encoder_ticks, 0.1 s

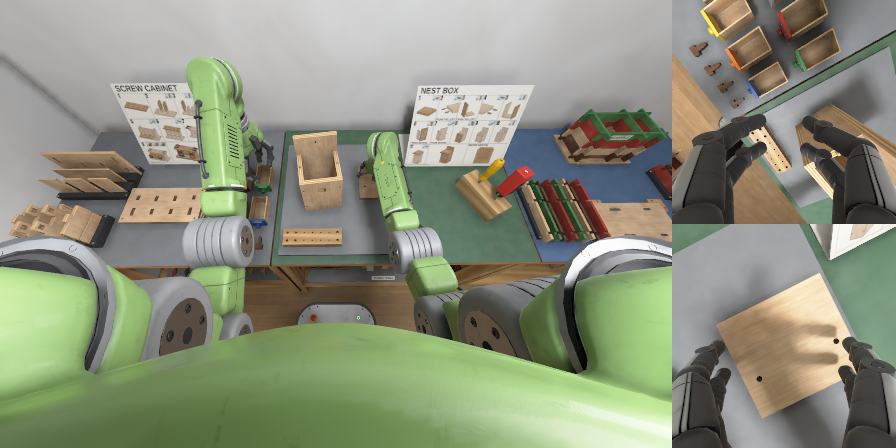R joints -8 5 46 45 141 97 -86, 628 -164 65, 29 -13 -95, -42 -91 -1, 126, tips 18 -74 146, 18 74 146, -18 74 146, -18 -74 146. L joints 4 -6 90 34 108 162 -107, 522 230 258, 0 -1 -100, 87 -50 0, 39, tips 18 28 146, 18 -28 146, -18 -28 147, -18 28 147. Torso joints 803. Base. Head 0 65. Camera 94 0 787, 42 0 -91, 0 -100 0
1958,2111,2575,2557,3651,3149,1067,126,18,-74,146,18,74,146,-18,74,146,-18,-74,146,2098,1978,3074,2433,3273,3895,833,39,18,28,146,18,-28,146,-18,-28,147,-18,28,147,803,0,0,2048,2048,2788

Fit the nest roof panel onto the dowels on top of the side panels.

1945,2198,2530,2494,3613,3212,1209,126,18,-73,146,18,73,147,-18,73,146,-18,-73,147,2098,1977,3075,2433,3272,3896,833,40,18,28,146,18,-27,146,-18,-28,147,-18,28,147,803,0,0,2048,2048,2788
